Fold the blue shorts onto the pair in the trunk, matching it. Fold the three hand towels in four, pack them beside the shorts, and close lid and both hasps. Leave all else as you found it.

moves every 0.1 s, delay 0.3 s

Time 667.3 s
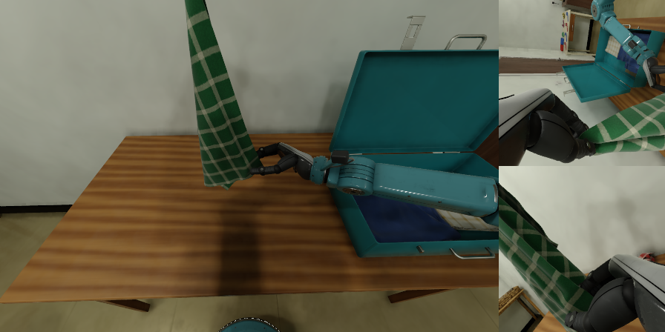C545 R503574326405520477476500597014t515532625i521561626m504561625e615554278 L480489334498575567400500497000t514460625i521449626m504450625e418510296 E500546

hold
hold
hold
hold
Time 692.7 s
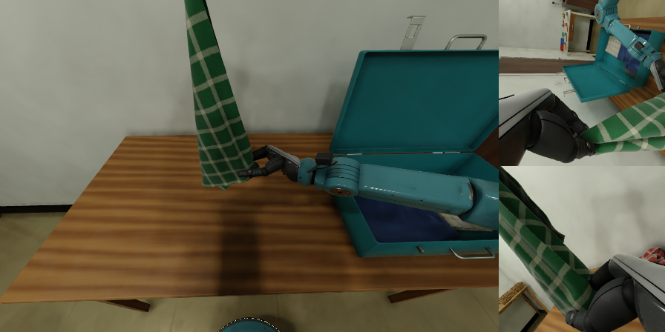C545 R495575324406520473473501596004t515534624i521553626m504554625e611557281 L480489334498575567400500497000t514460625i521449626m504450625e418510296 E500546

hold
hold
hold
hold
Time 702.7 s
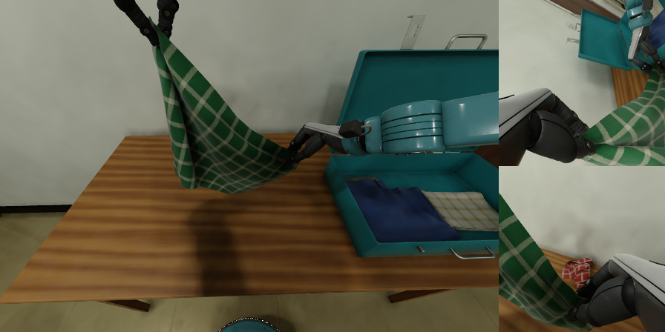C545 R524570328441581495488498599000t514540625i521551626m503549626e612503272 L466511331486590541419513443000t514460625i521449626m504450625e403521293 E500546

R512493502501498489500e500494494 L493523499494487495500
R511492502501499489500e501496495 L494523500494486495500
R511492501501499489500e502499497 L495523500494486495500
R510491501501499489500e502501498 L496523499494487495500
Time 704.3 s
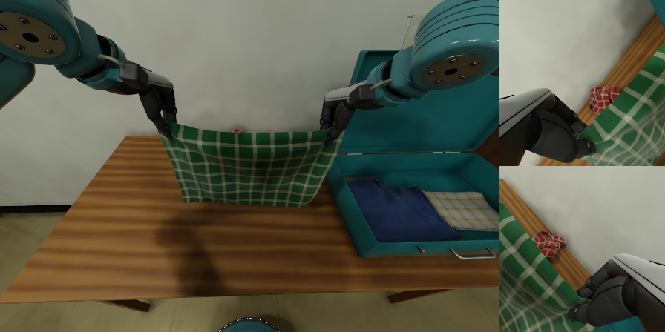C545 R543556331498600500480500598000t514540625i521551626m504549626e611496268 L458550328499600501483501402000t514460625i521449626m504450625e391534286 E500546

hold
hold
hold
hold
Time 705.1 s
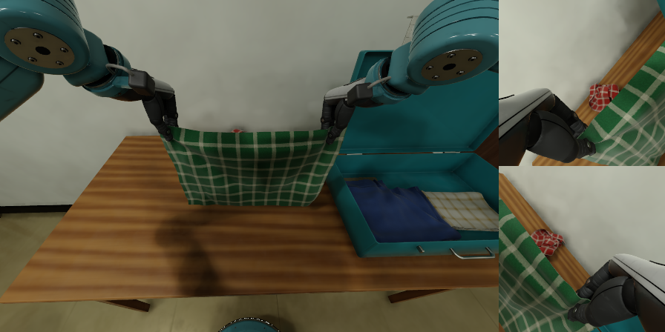C545 R543556331500600500480500598000t514540625i521551626m504549626e610496269 L458552328500600500485500401000t514460625i521449626m504450625e391535286 E500546

hold
hold
hold
hold
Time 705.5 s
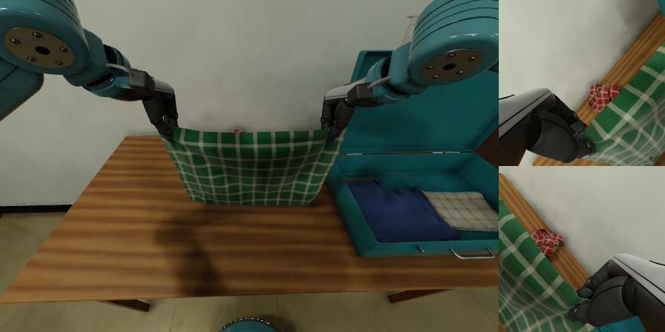C545 R543556331500600500480500598000t514540625i521551626m504549626e610496269 L458552328500600500485500401000t514460625i521449626m504450625e391535286 E500546

hold
hold
hold
hold
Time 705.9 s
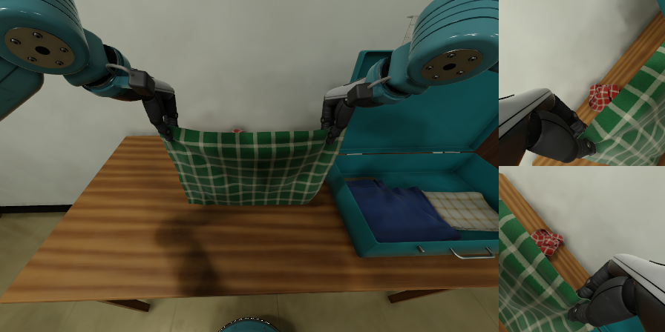C545 R543556331500600500480500598000t514540625i521551626m504549626e610496269 L458552328500600500485500401000t514460625i521449626m504450625e391535286 E500546

hold
hold
hold
hold
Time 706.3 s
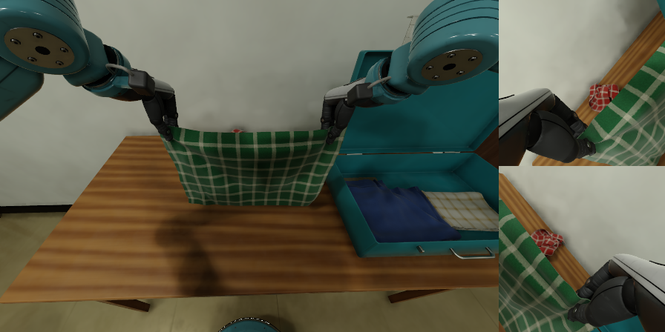C545 R543556331500600500480500598000t514540625i521551626m504549626e610496269 L458552328500600500485500401000t514460625i521449626m504450625e391535286 E500546

hold
hold
hold
hold
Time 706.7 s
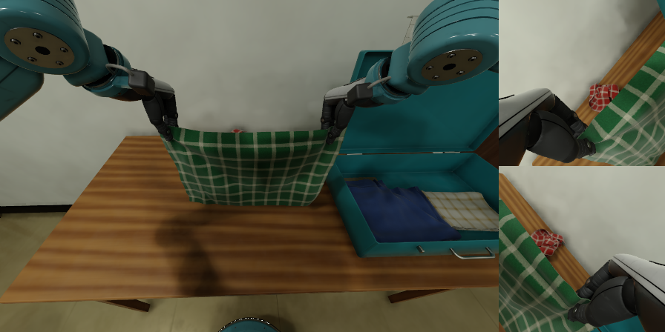C545 R543556331500600500480500598000t514540625i521551626m504549626e610496269 L458552328500600500485500401000t514460625i521449626m504450625e391535286 E500546

hold
hold
hold
R502500495 L502500496499500500500
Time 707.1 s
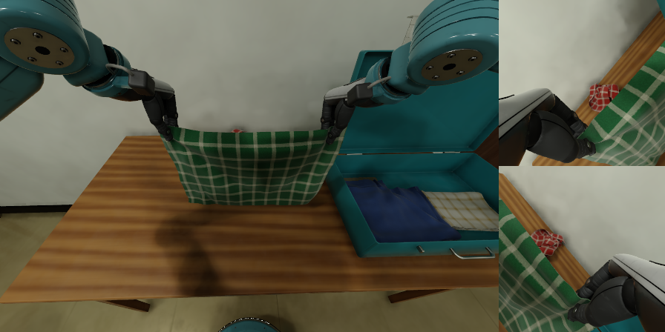C545 R543556331500600500480500598000t514540625i521551626m504549626e610496269 L458552328500600500485500401000t514460625i521449626m504450625e391535286 E500546

R504501490499500500500e508507496 L504500490
R507501485498500500500e513513495 L507500485498500500500e501492500
R509501482497500500500e515516495 L508501482497499500500e500486499
R510501480496500499500e514515493 L509501480496499500500e501484498
R510503479496500499500 L509502479496500501500e501486500
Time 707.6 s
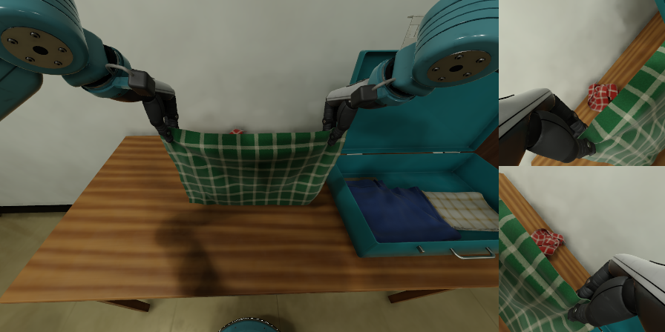C545 R544555329500600499480501598000t514540625i521551626m504549626e612497268 L459551326500600499485499401000t514460625i521449626m504450625e391535287 E500546

R509504480496500499500 L509504480496500501500e504489502
R509505481495500499500 L508505481495500501500e503489501
R509508481494500499500 L508507482494500501500e503489501
R508510483493500499500 L507509483493500500500e504495502
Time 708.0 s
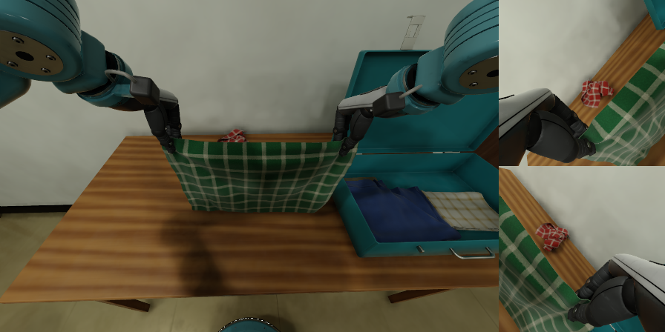C545 R548556321501600495480505598000t514540625i521551626m504549626e618503265 L462552318499600495486494401000t514460625i521449626m504450625e391529287 E500546

R506515487493500498500 L506515487493500500500e504502503
R503519493493500498500 L503519493493500501500
R500521500 L500521500
R497520506501500500500 L497520506501500500500
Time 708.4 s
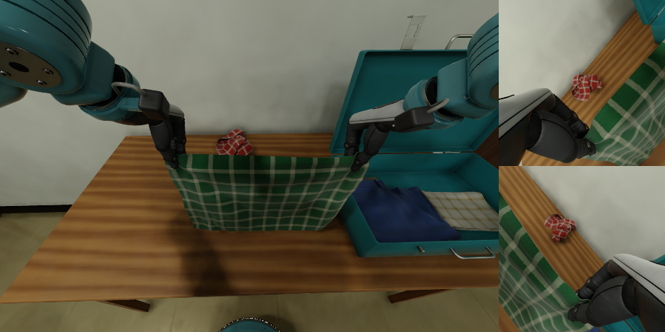C545 R552559313502599487480513597000t514540625i521551626m503549626e621506261 L466555310498599487486486402000t514460625i521449626m504450625e393525287 E500546

R494516512504500501500 L493516512504500499500
R492511516505500501500 L491511516505500499500
R491507519504500501500 L491508519504500499500
R492505520504500501500 L491506520504500499500
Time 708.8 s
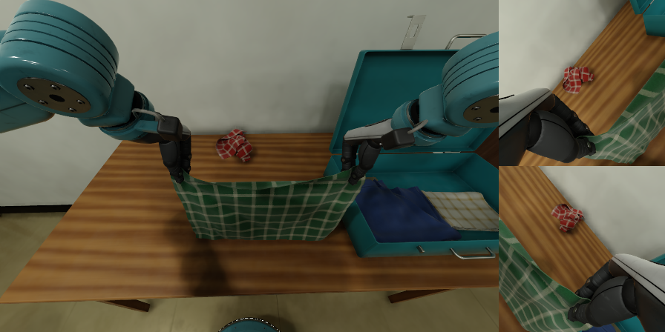C545 R552568312504598482480518596000t514540625i521551626m503549626e621508263 L466563309497598482486481403000t514460625i521449626m504450625e393529288 E500546

R492504521504500501500 L491504521504500500500
R492503521504500501500e491497511 L492503521504500500500
R493504521504500501500 L493503521504500499500
R494504521504500501500 L493504521504500499500
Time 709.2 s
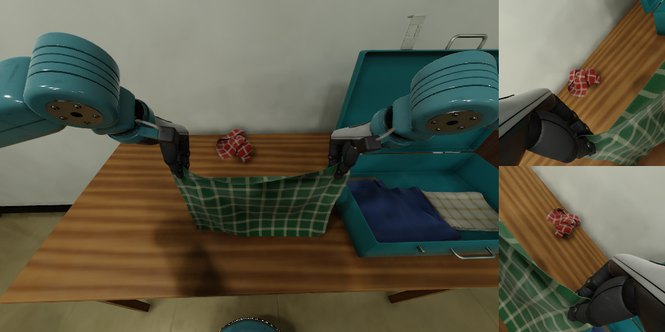C545 R549571319502599488480513597000t514540625i521551626m503549626e618508269 L462567317499599487486487402000t514460625i521449626m504450625e389533285 E500546

R495506521504500501500 L494506520504500499500
R496508520504500501500 L496508520503500500500
R497510519 L496510520503500500500
R497511519503500500500 L497512519503500500500
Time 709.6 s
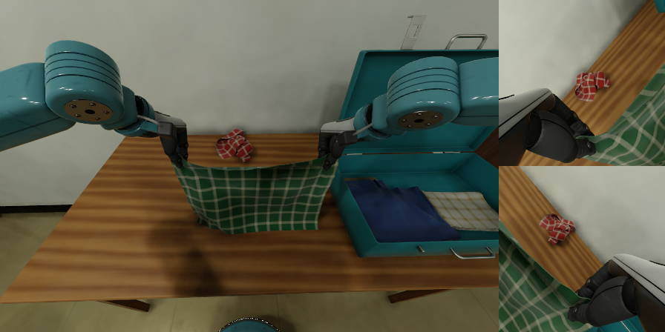C545 R546573329501600493480507598000t514540625i521551626m504549626e614508274 L459569326499600493486493401000t514460625i521449626m504450625e387535284 E500546

R498513519503500500500 L497513518503500499500
R498514518e492504510 L498514518503500499500
R499514518502500501500 L499514518
R499514517503500501500 L499514518502500500500
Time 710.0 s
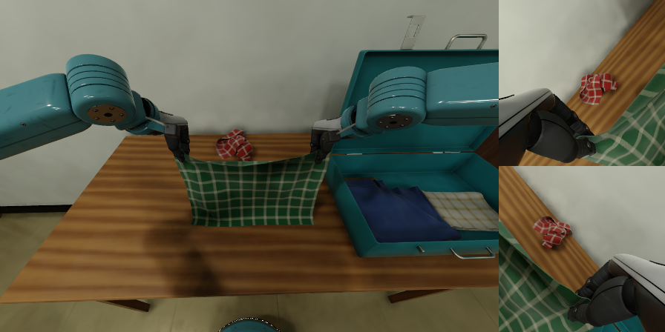C545 R544577337501600497480503598000t514540625i521551626m504549626e611510279 L457573335499600497486497401000t514460625i521449626m504450625e387538284 E500546

R500514517 L499514517502500500500
R500514517502500500500 L499515517502500500500
R499515517502500500500 L500515517502500499500
R500515516502500500500 L500515517502500499500
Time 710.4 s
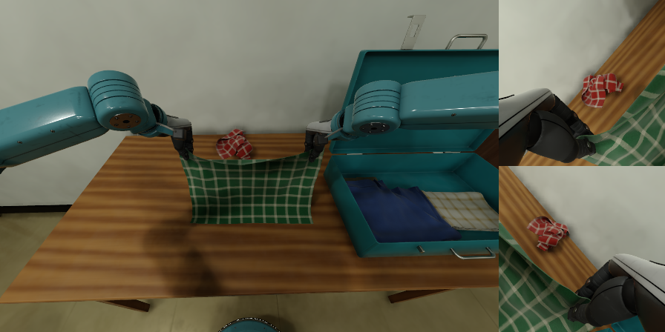C545 R543583345500600500480500598000t514540625i521551626m504549626e608513283 L457579342500600500486500401000t514460625i521449626m504450625e389542284 E500546

R500515516502500501500 L499516517502500500500
R500515516502500501500 L499516516502500500500
R499516515 L500516516502500500500
R499516515502500500500e492509508 L500516516502500500500
